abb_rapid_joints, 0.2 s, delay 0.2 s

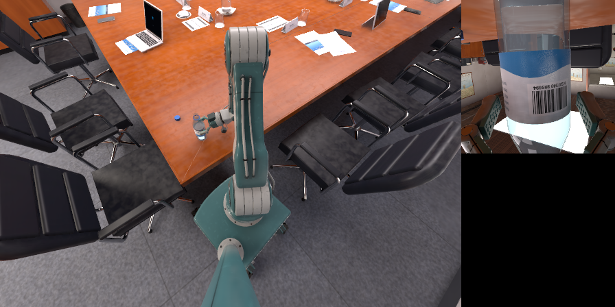R joints 40 43 122 -102 -72 15, 432 -101 89, 51 79 -35, -84 55 1, 70. Camera -13 109 713, 33 -32 -89, -69 -72 0
MoveAbsJ [39.9,43.4,122.4,-101.5,-72.1,15.2], vmax, fine, tool0;
g_MoveTo 69.8;

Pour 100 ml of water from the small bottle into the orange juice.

MoveAbsJ [38.3,43.3,122.6,-99.9,-71.6,15.0], vmax, fine, tool0;
